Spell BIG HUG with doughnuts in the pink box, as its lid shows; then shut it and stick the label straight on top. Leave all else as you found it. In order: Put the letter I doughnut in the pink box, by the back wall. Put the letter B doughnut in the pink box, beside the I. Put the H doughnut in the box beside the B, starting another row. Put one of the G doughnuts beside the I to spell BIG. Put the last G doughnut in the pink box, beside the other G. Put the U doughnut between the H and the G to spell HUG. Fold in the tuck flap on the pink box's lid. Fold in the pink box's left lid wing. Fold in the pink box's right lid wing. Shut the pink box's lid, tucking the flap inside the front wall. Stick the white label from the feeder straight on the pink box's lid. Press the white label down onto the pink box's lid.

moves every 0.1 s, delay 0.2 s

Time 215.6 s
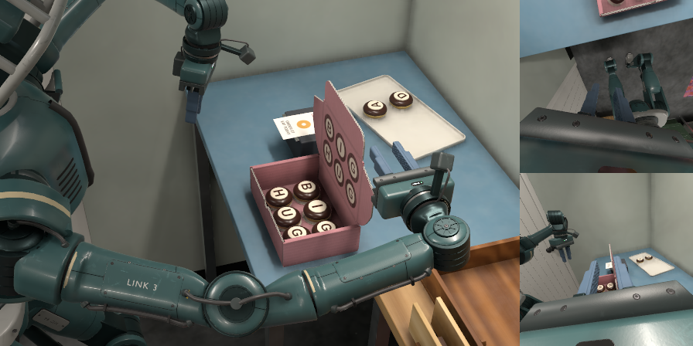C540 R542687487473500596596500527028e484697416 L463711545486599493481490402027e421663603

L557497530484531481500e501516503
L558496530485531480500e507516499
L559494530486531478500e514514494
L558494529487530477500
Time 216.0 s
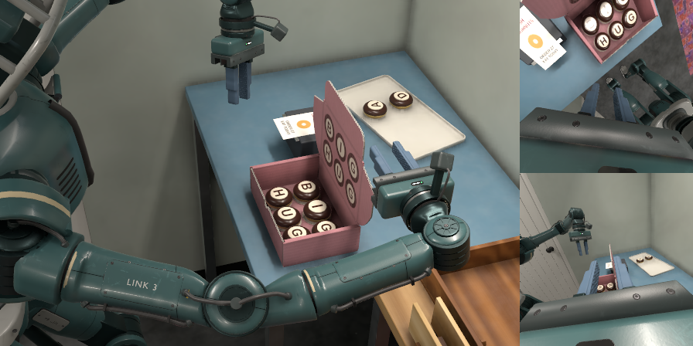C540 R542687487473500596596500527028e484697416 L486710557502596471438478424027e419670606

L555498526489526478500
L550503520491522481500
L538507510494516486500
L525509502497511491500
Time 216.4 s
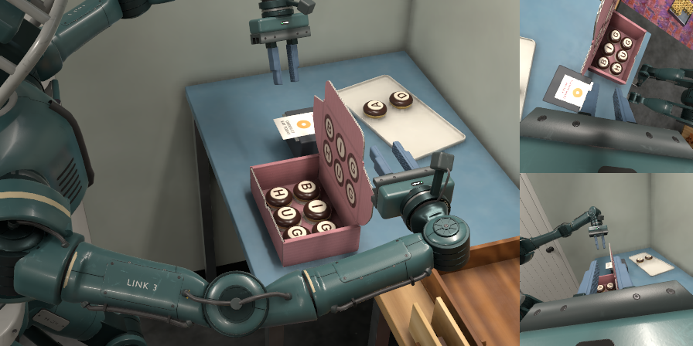C540 R542687487473500596596500527028e484697416 L509708568514586451409491459027e427676602

L512506499499505495500
hold
L501500499
hold
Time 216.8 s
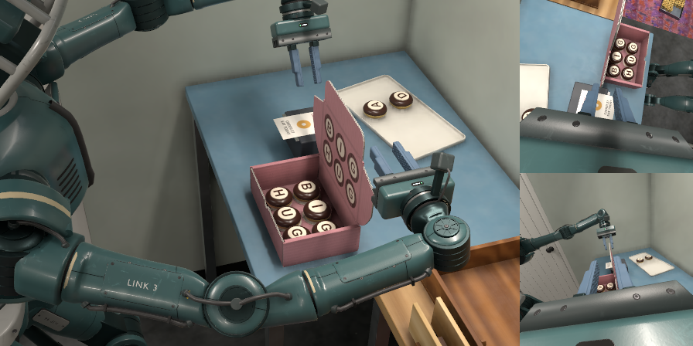C540 R542687487473500596596500527028e484697416 L518711570516582445404500472027e436680595

R500501501
R499505506 L502500497
R497510512 L503501495500501500497
R495517521 L505503492
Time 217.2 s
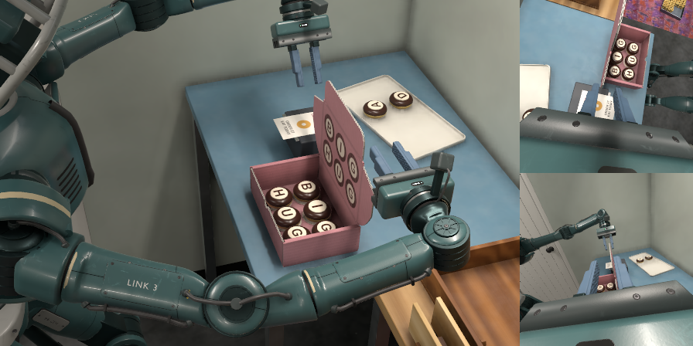C540 R542688487473500596596500527028e484697416 L518711569516582445404500471027e436680595

R494522528 L505506490500501500497
R493524532 L505509490
R493524532500500500496 L503511491500500500497
R493518529 L503512492
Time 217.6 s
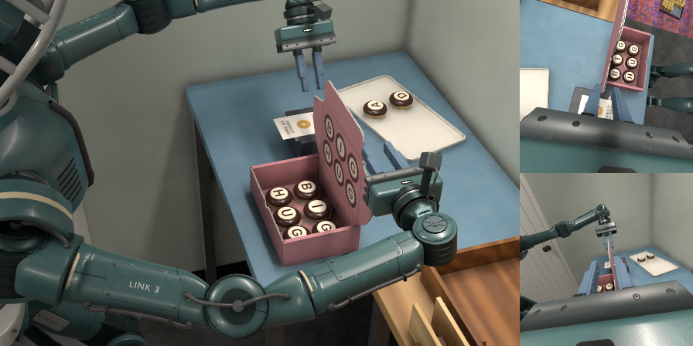C540 R539695497472500596596500528028e484702419 L520713566516582445404500473021e437680593

R493510526500500500496 L502511493e500502500
R494504522 L502510494
R495501517500500500496 L501507495
R498501510 L501505497
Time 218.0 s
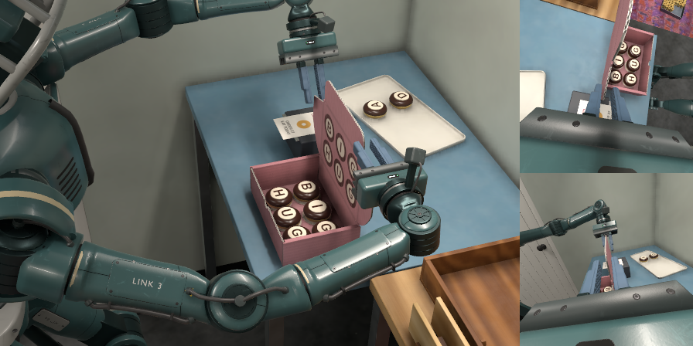C540 R537701508472500596596500528020e483706425 L521717563516582445404500472018e438682592

L501501499500500500497
L500500500
R500499499500500500496 L500500500500500500496
hold
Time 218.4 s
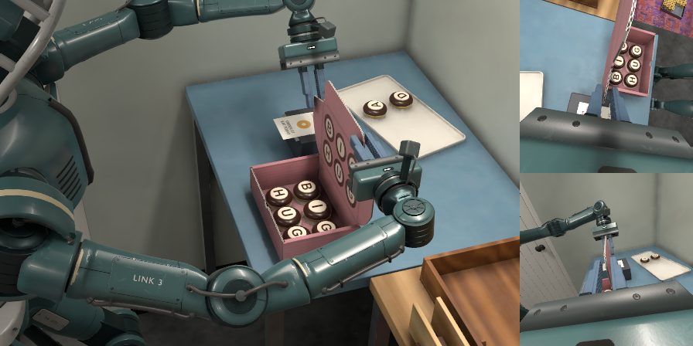C540 R536702512472500596596500528016e483706427 L522719562516582445404500472015e439683592

R500500500500500500497 L500500500500500500497
hold
R500500500500500500497 L500500500500500500497
hold
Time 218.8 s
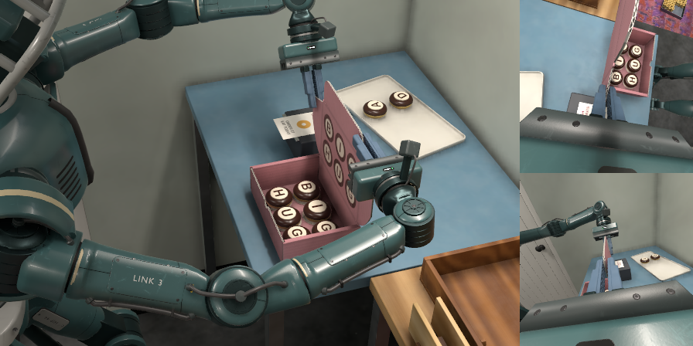C540 R536701512472500596596500528007e483706427 L522719562516582445404500472006e439683592

hold
hold
R500500500500500500497
L500499500500500500505
hold
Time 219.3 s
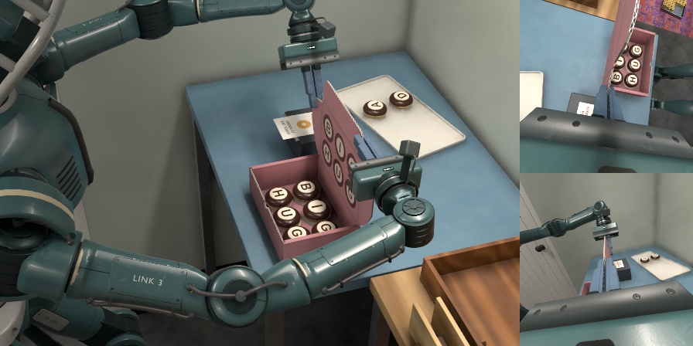C540 R536701512472500596596500528002e483706427 L522719562516582445404500472002e438683592

R500500500500500500505
hold
hold
hold
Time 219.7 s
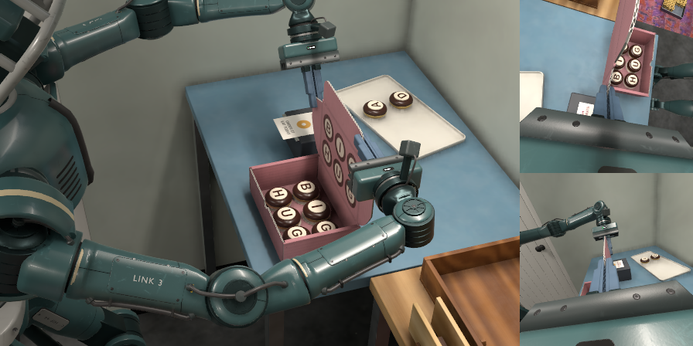C540 R536701512472500596596500528002e483706427 L522719562516582445404500472002e438683592

hold
R498500499502500492500
R495501499504500483500
R492502498508500472500
R490504497510500463500e497512488
R489506497512500457500e496514488
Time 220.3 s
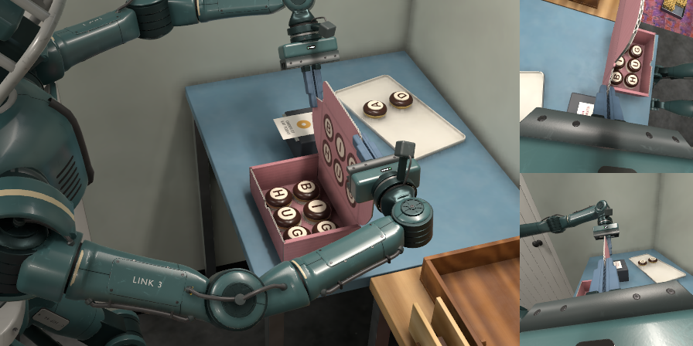C540 R535701512472500596595489527002e483707426 L522719562516582445404500472002e438683592

R489508497513500453500e494515490
R491510497513500452500 L500499499
R493511498513501452500
R495513499514501452505
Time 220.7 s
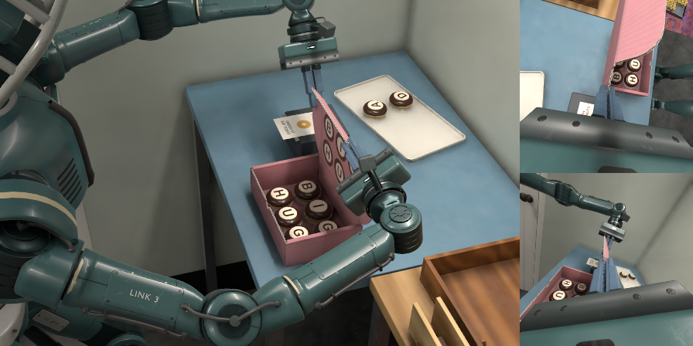C540 R530704510472499596573435521002e480713422 L522719562516582445404501472002e438683592

R497513500514501452500
R500512501513501453500
R502512502513501453500e497506504
R504511502514501454500e498504505
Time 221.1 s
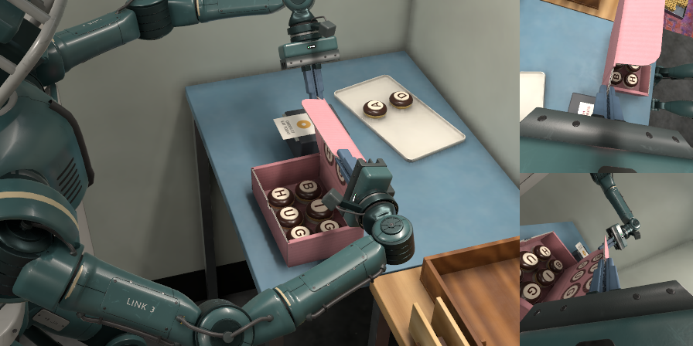C540 R528709509471499596516401504002e478719422 L522719562517582445404501472002e438683592

R506510502513502456500e499503508
R506507503511502463500e499502508
R505504503508501474511
R502498502502501497500
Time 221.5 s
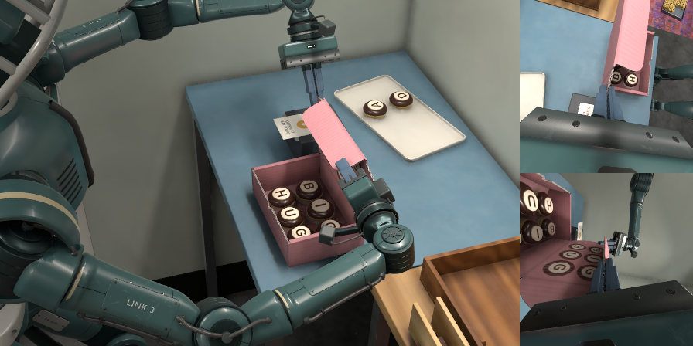C540 R529714509471500596454412486002e477721425 L522718561517582445404501472002e438683592

R498493500495501518518
R495492499494501519500
R495490499498501508504
R496489499
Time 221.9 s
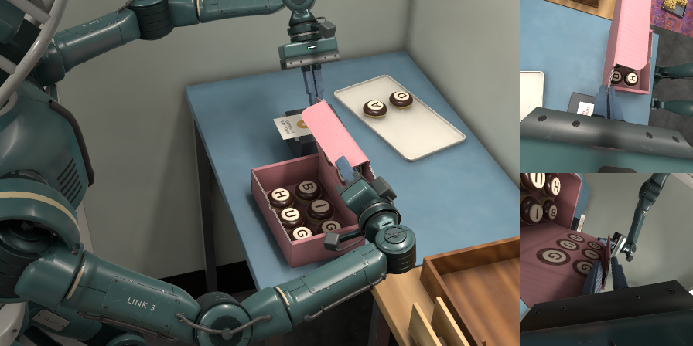C540 R529714510472500596446417484022e477721426 L522719562516582446404500472002e439683592

R498489497500500500500
R503493490
R506497481
R507500476
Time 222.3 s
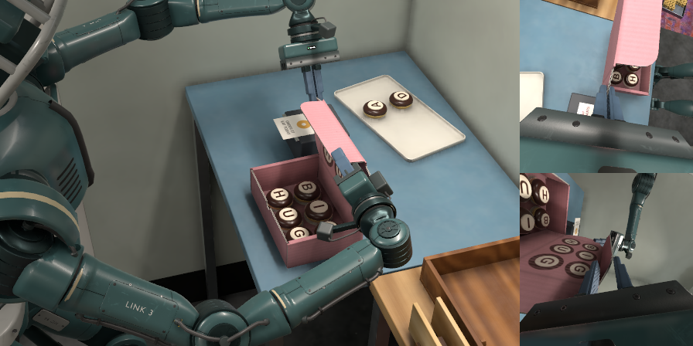C540 R528710509472500596452413486026e477722423 L522719561516582445404500473002e439683592

R507499477
R504499486
R502499494
hold
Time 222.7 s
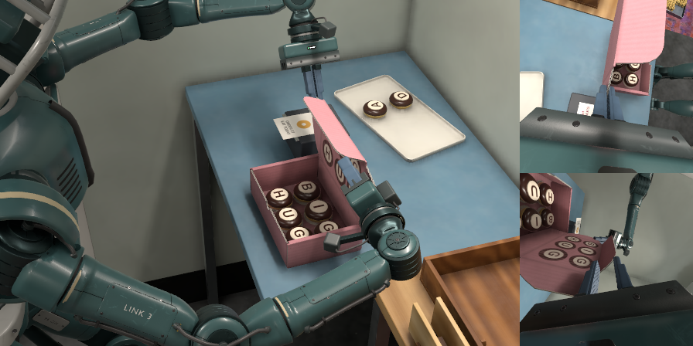C540 R530709501472500596452413486026e477720420 L522719561516582445404500472002e439683592

hold
R498494497497500493500
R497489494493499485500
R500483492488497475500
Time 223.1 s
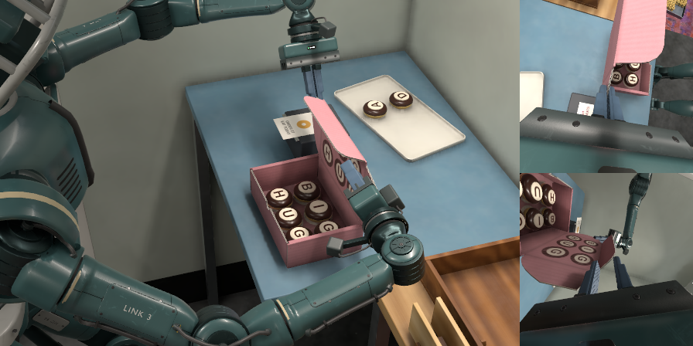C540 R531709499472501596451414487026e477720419 L522719561516582445404500472002e439683592

R505484492485496469500e513466492
R510488493483493466500
R513496493482491466497
R514502495482488467497
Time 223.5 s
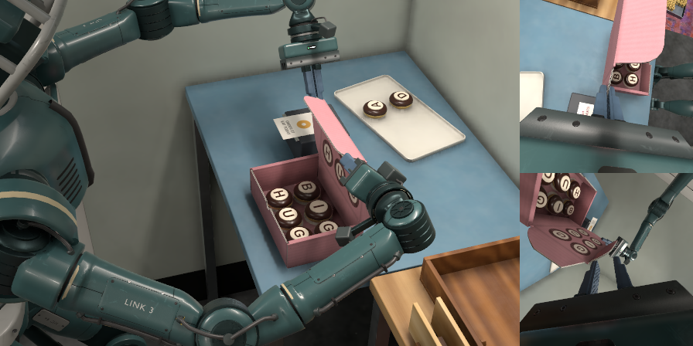C540 R532703496474528592423436497026e480711416 L522719561516582445404500472002e439683592

R515506496482485468500
R515510496481482470500
R513513495481481472500
R510515495484484479500
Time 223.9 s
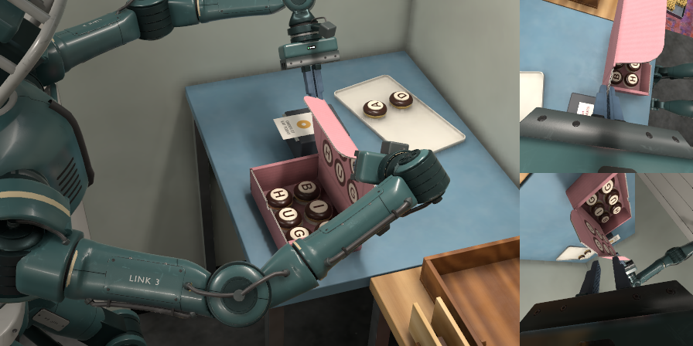C540 R538704494478562576403477491023e485696420 L522719561516582445404500472002e439683592

R507514496487488486500
R503509498492494493500
R501503500497498497500
hold
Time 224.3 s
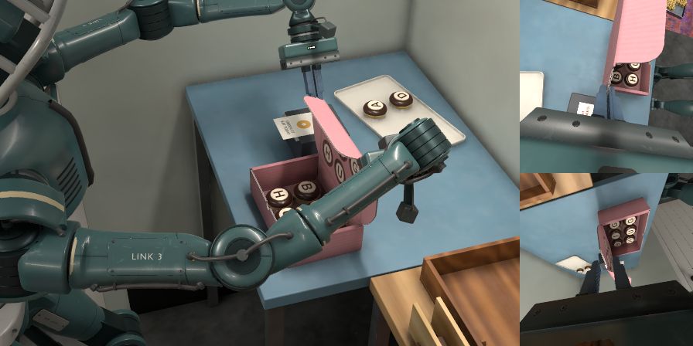C540 R541709492484581556404499473023e487687428 L522719561516582445404500472002e439683592

hold
R502507504500499500500
R503513508500498500497
R502519512
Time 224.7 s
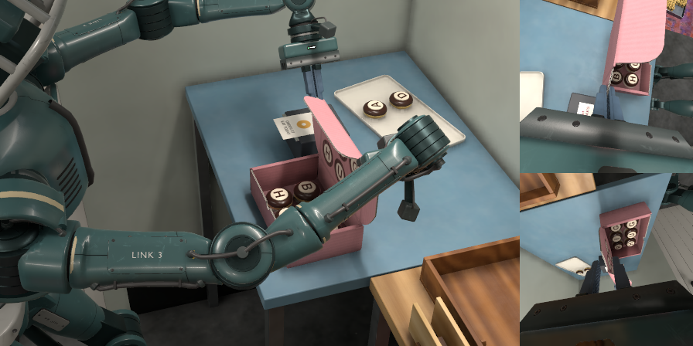C540 R542710492484582555404500472023e487687429 L522719561516582445404500472002e439683592

R499520513500499500496
R497518511500500500496
R497514510
R498508506
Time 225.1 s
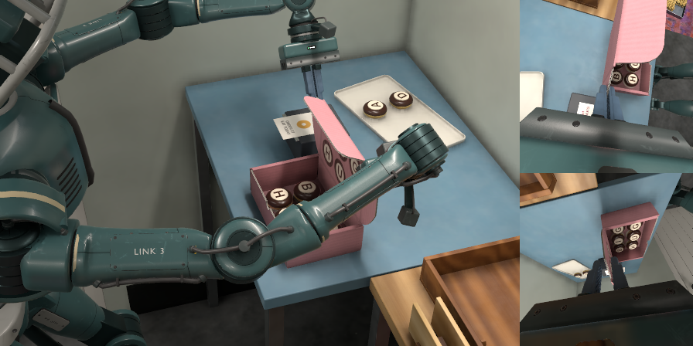C540 R542718497483582554405500470016e486689433 L522719561516582445404500472002e439683592

hold
R500500500
R500500500500500500496
hold
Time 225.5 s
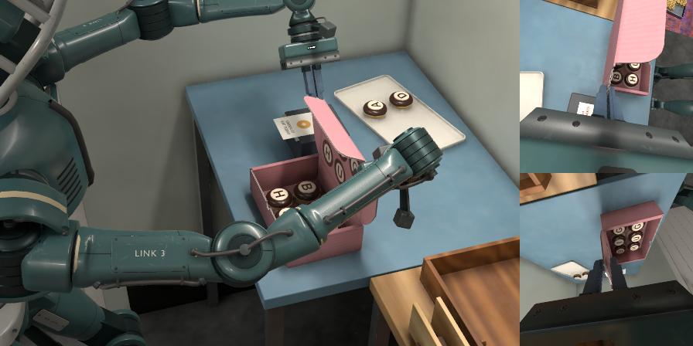C540 R541721499483582555405500470016e486691434 L522719561516582445404500472002e439683592

R500500500500500500497
hold
R500500499500500500497
hold
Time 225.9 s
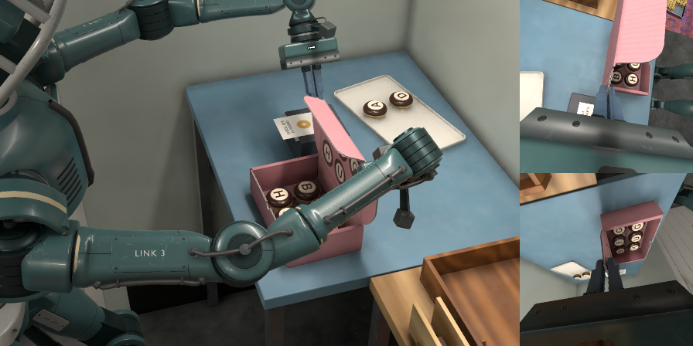C540 R541721499483582555405500470008e486691434 L522719561516582445404500472002e439683592

hold
R500500500500500500497
hold
hold
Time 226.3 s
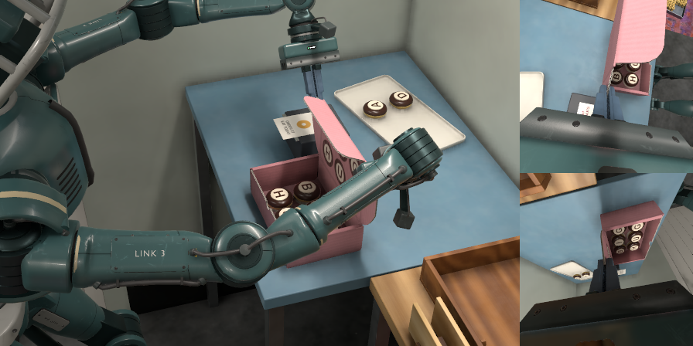C540 R541721499483582555405500470002e486691434 L522719561516582445404500472002e439683592

R499499500500505500505 L498500500500492500500
R497499499500512499500e499513475 L495500499500484500500
R493500498501521499500 L492500497500477499500e470498527
R490500498501527499500 L491500496500472499500e469495526
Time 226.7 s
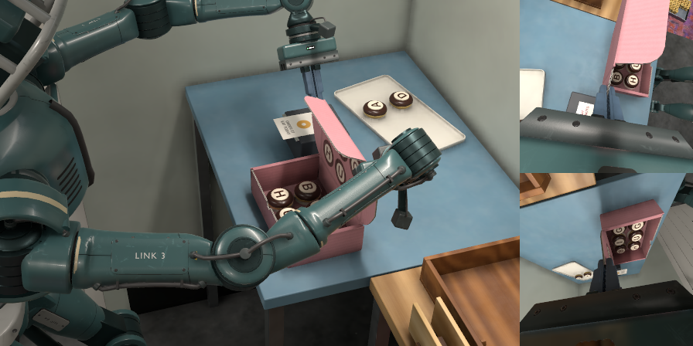C540 R541721499485582555403500475002e486692433 L522719561520582447406500465002e437683593

R489500499501533499500 L491500495500467499500e469492523
R489500501501536500500 L492500494500463500500
R488501502501538500500 L492501492500462500500
R488500503502538499500 L493501491500462499500
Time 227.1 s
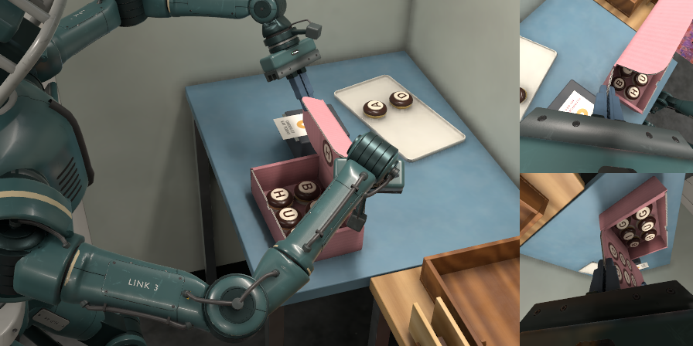C540 R537721499511581557401502515002e484700417 L518719559542581459428502431002e425682604

R488501505502537498500 L493501491500463498500
R489501506503536498500 L494501490500464497500
R488503506505534496500 L494503489500465495500e513492491
R487504505506532494500 L493503489500467492500e517495488
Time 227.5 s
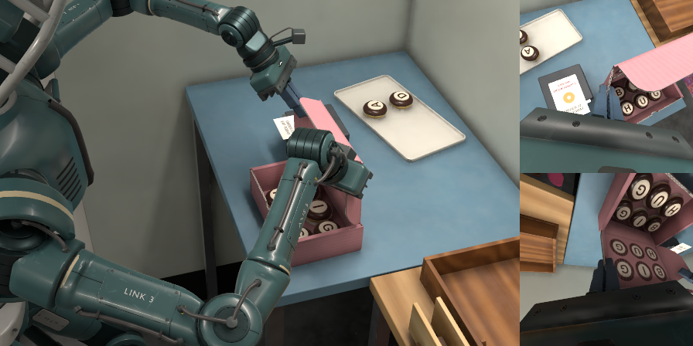C540 R532721500541579545423503564002e482704411 L515719555560579486474503404002e420677606

R487505504507528492500 L492504489500471490500
R488506503507524491500 L492505490500475489500
R487508502508518488500e496514507 L491508491501481486500
R486510500508513485500e494516500 L489510492503487483500
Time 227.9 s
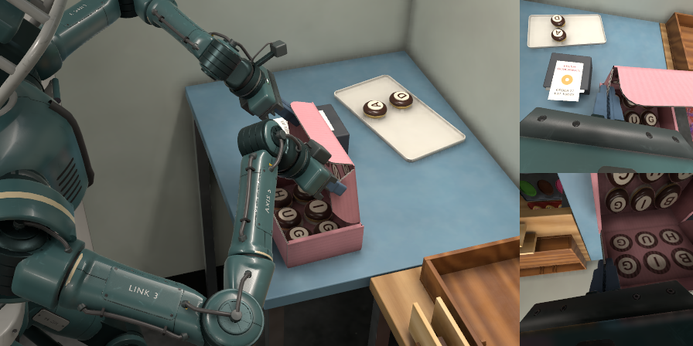C540 R527722502565571528459502591002e482708416 L511721551569571515519502402002e426676602

R485513497508507482500e490520491 L487512493505493481500
R484516496508502480500e487523486 L485515494507497479500
R484518495507500478500e485524483 L485517495508499478500
R486520496507500478500e484524486 L486518495509500478500
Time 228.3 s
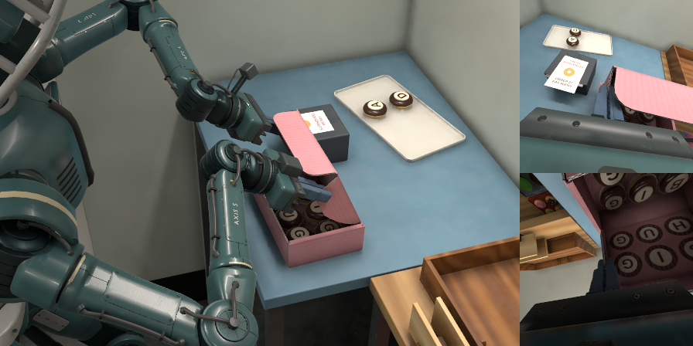C540 R521726501583550523475498597002e479715416 L507725548582550529535497406002e431681599

R488519496506500480500e485521489 L489518496508500480500
R491517497505500482500 L491516496507500483500
R494512499503499488500 L495511497505500489500
hold
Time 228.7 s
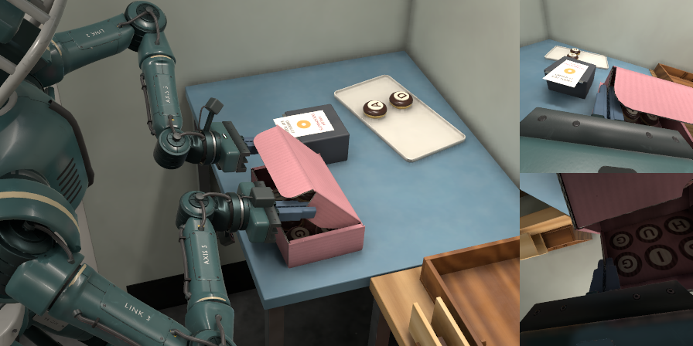C540 R516733499594520527474496596002e473724410 L501732546593520532534495406002e433692597

L500501499501500500500
hold
L501500500501500501512
hold
hold
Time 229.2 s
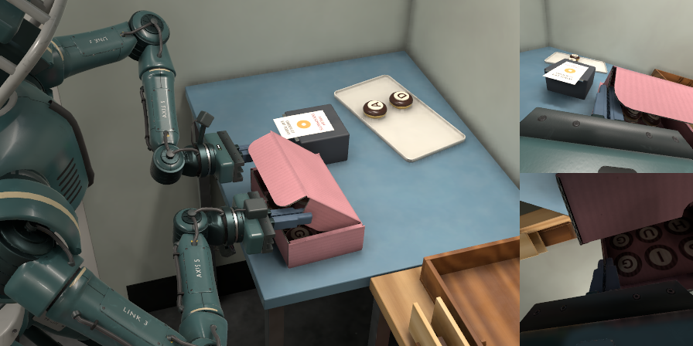C540 R514735499595512527473495596002e470727409 L500734546594512533534495406002e434697595

hold
hold
L495499497
L486497494
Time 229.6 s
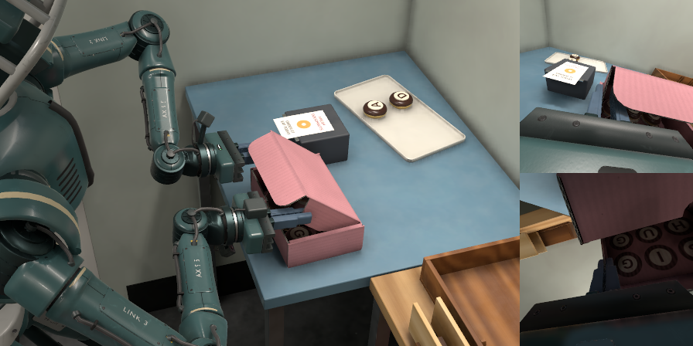C540 R514735499595512528473496596002e470727409 L500734546594513533534496406015e434697595

L474496490e502503497
L464495486e502508496
L464490481493499507500e500510497
R501501499 L471484478483498517514e500504498
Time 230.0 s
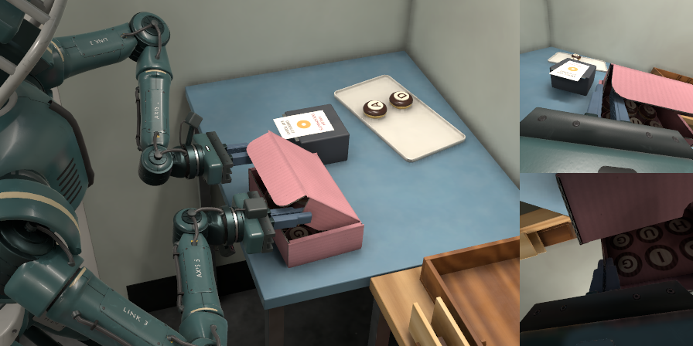C540 R514735500595512528472496596002e470727409 L492732543594513533533496406014e434698595

L485480476477496524500e506495495
L497479475475494526528e511494490
L505479478474490528500e514494487
L508481483475487530529e516481487
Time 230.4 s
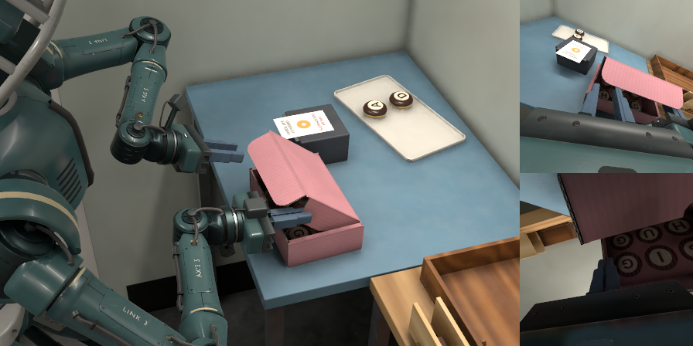C540 R514735499595512528472496596002e470727409 L482726534586543529539483410030e435699593

L511482491476484530500e513463492
L513484499479481529533e508453497
Re500499501 L515487504481477529500e505452495
L516490503484475527534e506456489
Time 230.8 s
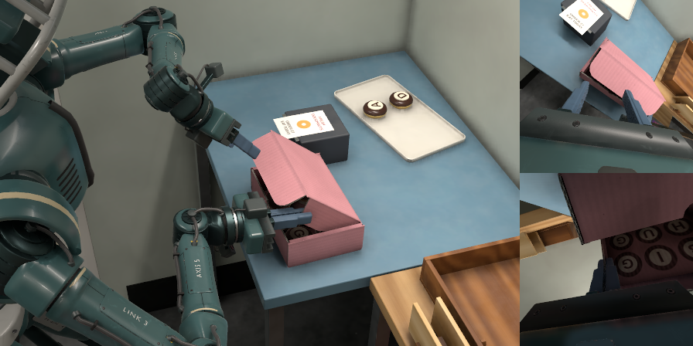C540 R514735499595512528472496596002e470727409 L486718528554581522565477428066e441691588

L518493499485472525500e510470482
L520497494486470523500e514480475
L524501491488468521500e518490468
L528503490490466520500
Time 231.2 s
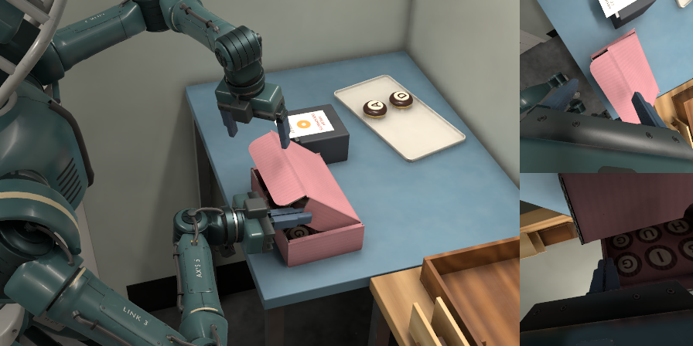C540 R514735499595512528472496596002e470727409 L493714529511598513592494461102e444674584

L528508491492468518500
L525513493495471516500
L522516494498475514500
L514518495499482510500
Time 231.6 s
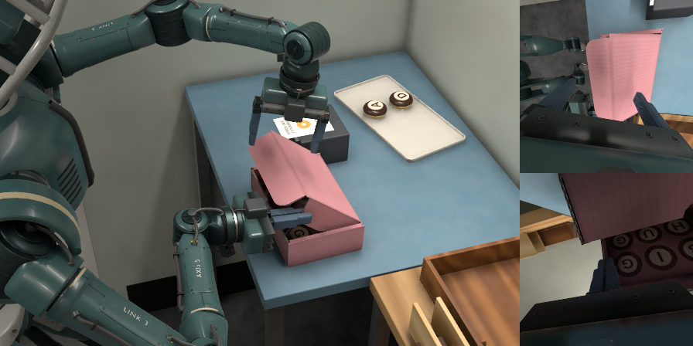C540 R514735499595512528472496596002e470727409 L504716525480598497598520506105e452673569

L507519497500488506500
L503514499
hold
hold
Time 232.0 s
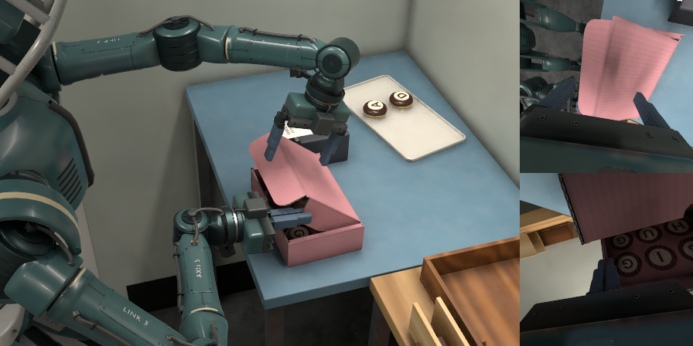C540 R514735499595512528472496596002e470727409 L509723523468594490590533528105e457678555

L500500501500500500500
R500501500500501501508 L500501501
L500505502
L500509503500500501500
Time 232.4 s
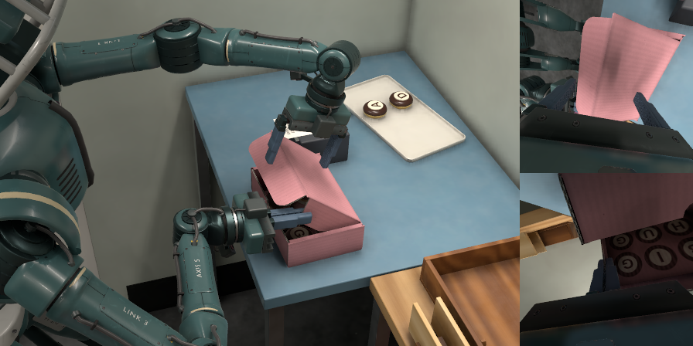C540 R514735499595512528472496596002e470727409 L510723522468594490590533529105e457679554

L498512502
R500501500500500500512 L497512500
L497508500
L499503500
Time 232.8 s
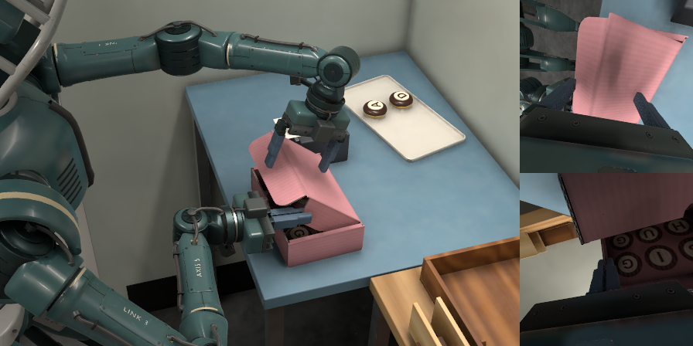C540 R514735499595512527473496596007e470727410 L509727523468594490590534529105e457681555

hold
R499499499 L500501500
R492498497 L500503500501500498500
R482498495 L501506500501500496500
R468497491e494505496 L501507500501501496500
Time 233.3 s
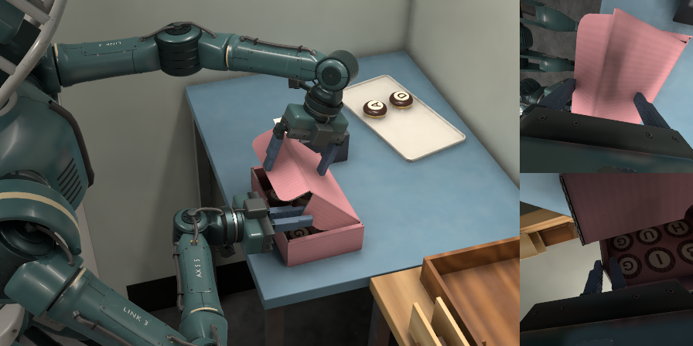C540 R514735499595512527473496596014e470727409 L509729523468594490590534529105e457682556

R458496488500500500509e492507495 L502507501501500496500
R453498486e490511496 L503508501502500496500
R453503487e488515498 L504508501502500495497
R462505491e490513501 L504509501502500495496
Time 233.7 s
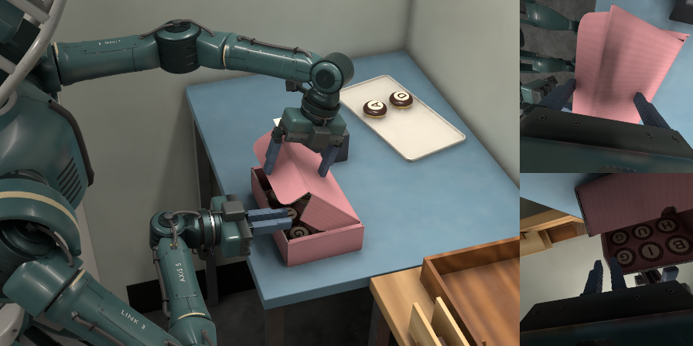C540 R502734496595512527473496596015e468729408 L509730523473596491591529529105e456682559

R473504496 L505509502501500495500
R487502499 L505508502501500496497
R496501500 L505507502501500497500
R500500500500499500500 L505505502501500498497
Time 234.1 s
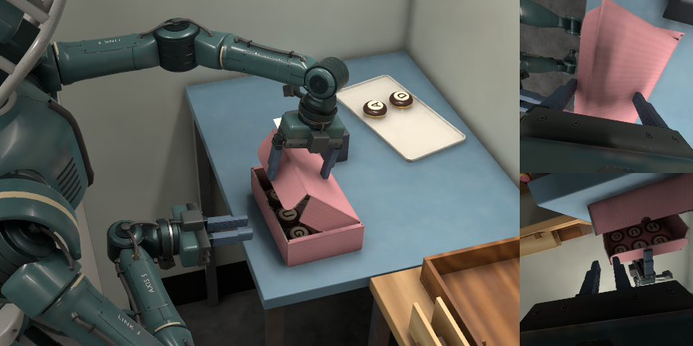C540 R486735492595512527473496596023e464734408 L511733524480598493593521529101e455683562

L505504502
L503504502501500499497
L502504501
L501505501501500498497
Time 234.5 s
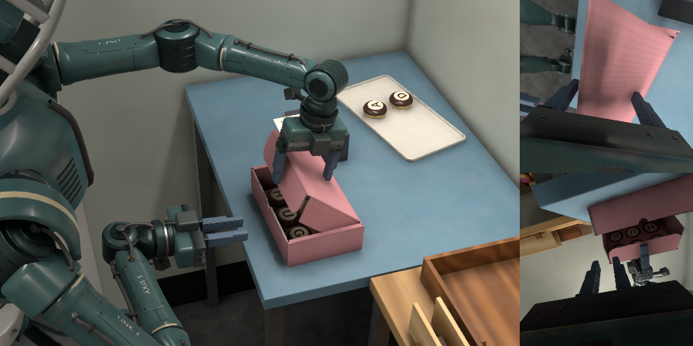C540 R485735492595512528472496596023e463735408 L513735524483598494594518530095e455683562

L500506500501500496500
L499508500502500494497e496499513
L499509500503500492500e494498515
L497511500504500491500e493500517
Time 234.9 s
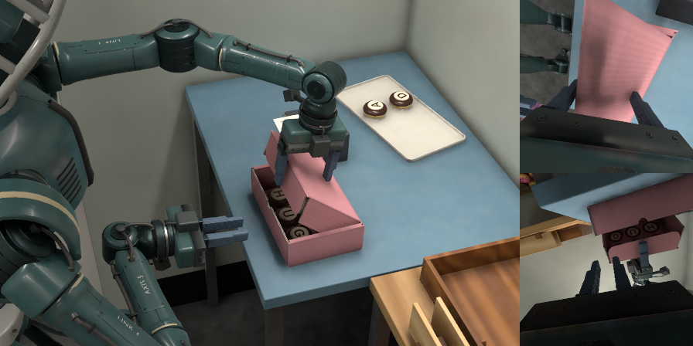C540 R485735492595512528472496596023e463735408 L513736524486599496594514530090e455684563

L497512499503500490500e493501517
L496512500503500491500
L496512500502500494503
L495511499
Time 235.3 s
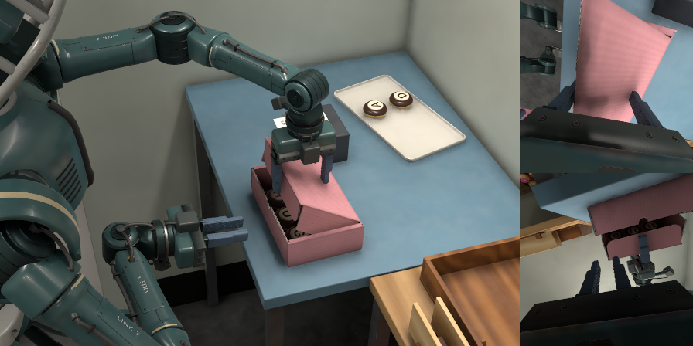C540 R485735492595512528472496596023e463735408 L512739524500600500595500530087e452683570

L494510499500500502506
L493510499499500506500
L494509499498501508500
L495508499498501507500
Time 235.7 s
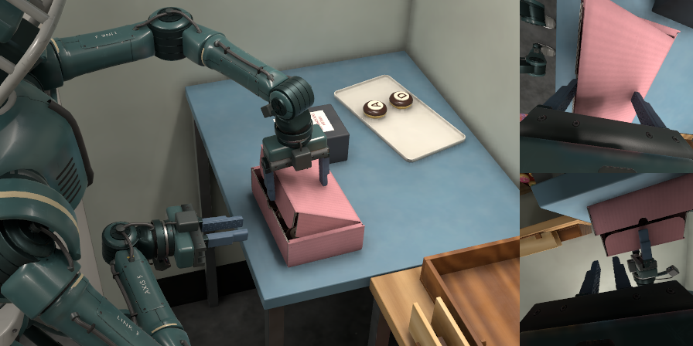C540 R485735492595512528472496596023e463735408 L510741523508600502595492530097e451683573

hold
L497506500499500504500
hold
hold
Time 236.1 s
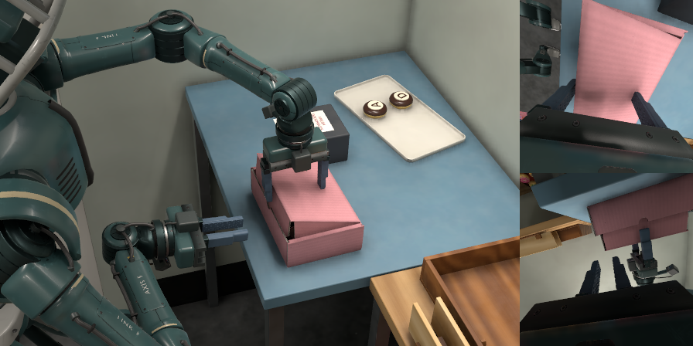C540 R485735492595512528472496596023e463735408 L509742523503600501595497530098e451684572

hold
R501500501
R501501501
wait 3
L496505499499500505505
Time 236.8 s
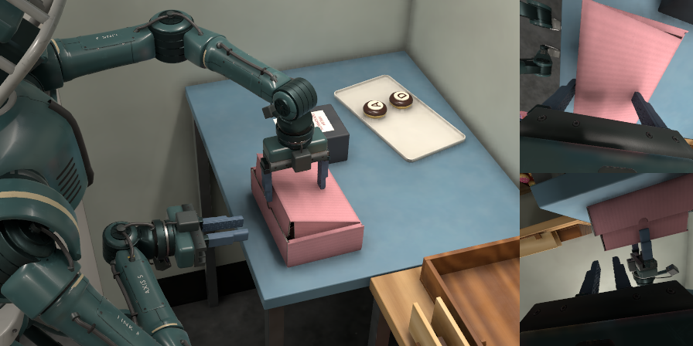C540 R485735492595512528472496596023e463735408 L509742523503600500595497530098e451684572

L495506499498500507500
L496506499497500508500
L497506500497500509500
L498506500498500509500
